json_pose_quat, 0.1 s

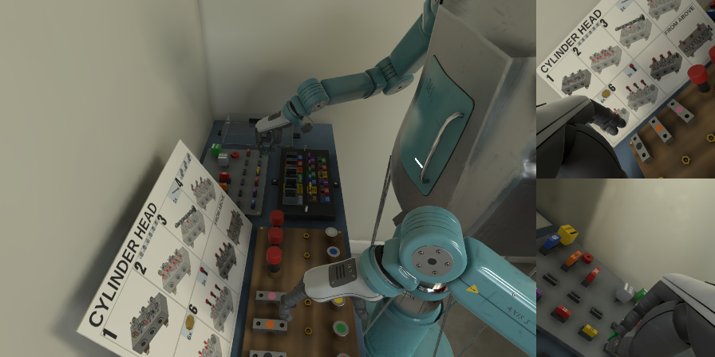R 446 -261 74, 10 -1 -100, 99 -10 10, 0, tips 15 39 124, 16 54 125, 6 45 63. L 306 274 148, -3 0 -100, -100 0 3, 96, tips 15 12 123, 21 -106 124, 4 -106 125. Base. Camera 374 547 647, 6 -76 -64, -100 -8 0
{"right": {"position": [0.446, -0.261, 0.074], "rotation": [0.036, 0.741, 0.669, 0.034], "gripper": 0.000, "thumb": [0.015, 0.039, 0.124], "index": [0.016, 0.054, 0.125], "middle": [0.006, 0.045, 0.063]}, "left": {"position": [0.306, 0.274, 0.148], "rotation": [0.010, 0.707, -0.707, -0.010], "gripper": 0.096, "thumb": [0.015, 0.012, 0.123], "index": [0.021, -0.106, 0.124], "middle": [0.004, -0.106, 0.125]}, "base": [0.000, 0.000, 0.000]}

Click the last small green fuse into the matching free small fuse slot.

{"right": {"position": [0.392, -0.276, 0.074], "rotation": [0.034, 0.741, 0.670, 0.033], "thumb": [0.016, 0.048, 0.121], "index": [0.018, 0.045, 0.122]}, "left": {"position": [0.306, 0.274, 0.147]}}
